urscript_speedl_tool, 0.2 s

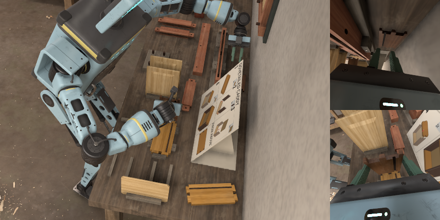R 111 1257 1249, 14 58 80, 99 0 -17, 89. L 468 1304 1644, -10 71 -70, 96 -11 -25, 27. Base. Camera 1391, 5 72 69, 100 -7 0

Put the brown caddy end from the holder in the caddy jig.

speedl(in_tool([0.000, 0.000, 0.000, 0.00, 0.00, 0.00]), a=5) # right
rq_move(71) # right
speedl(in_tool([0.076, 0.031, 0.034, 0.02, -0.09, -0.19]), a=5) # left
rq_move(193) # left
set_base([0.000, 0.000, 0.00])
